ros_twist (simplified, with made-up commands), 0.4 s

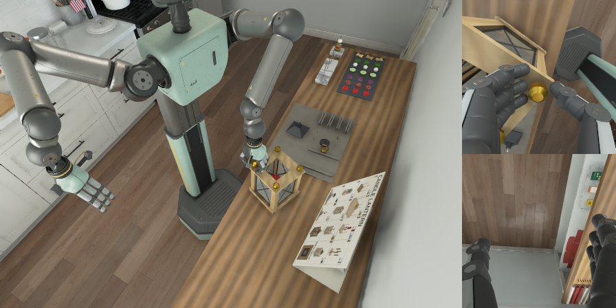R 201 -594 423, 1 0 -100, 91 41 1, 126, tips 0 -75 145, 23 74 147, 0 74 147, -23 74 147. L 432 -46 222, 0 0 -100, -93 -38 0, 27, tips 0 23 145, 23 -20 147, 0 -22 146, -23 -21 147. Base. Camera 864 -557 1188, -45 40 -80, 72 69 -6

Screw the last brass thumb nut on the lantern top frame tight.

right_twist: {linear: {x: 0.001, y: 0.001, z: 0.000}, angular: {x: 0.00, y: 0.00, z: 0.00}}
right_gripper: {position: 0.126}
right_thumb: {thumb_x: 0.000, thumb_y: 0.000, thumb_z: 0.000}
right_index: {index_x: 0.000, index_y: 0.000, index_z: 0.000}
right_middle: {middle_x: 0.000, middle_y: 0.000, middle_z: 0.000}
right_ring: {ring_x: 0.000, ring_y: 0.000, ring_z: 0.000}
left_twist: {linear: {x: 0.011, y: 0.011, z: -0.001}, angular: {x: 0.00, y: -0.01, z: 2.23}}
left_gripper: {position: 0.027}
left_thumb: {thumb_x: 0.000, thumb_y: 0.000, thumb_z: 0.000}
left_index: {index_x: 0.000, index_y: 0.000, index_z: 0.000}
left_middle: {middle_x: 0.000, middle_y: 0.000, middle_z: 0.000}
left_ring: {ring_x: 0.000, ring_y: 0.000, ring_z: 0.000}
cmd_vel: {linear: {x: 0.000, y: 0.000}, angular: {z: 0.000}}
